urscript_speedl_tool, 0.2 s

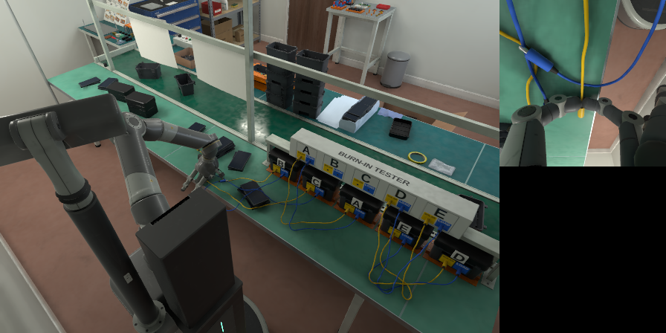R -253 1113 1111, -20 97 13, -66 -3 -75, 0, tips 0 -14 158, 30 125 157, 0 9 160, -30 123 159. Base. Camera 1868, -2 68 74, 100 3 0

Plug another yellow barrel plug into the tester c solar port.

speedl(in_tool([-0.005, 0.000, -0.020, 0.00, 0.00, 0.00]), a=5)
rq_move(255)
set_thumb([0.000, 0.000, 0.000])
set_index([0.000, -0.016, 0.013])
set_middle([0.000, 0.000, 0.000])
set_ring([0.000, -0.015, 0.013])
set_base([0.000, 0.000, 0.00])
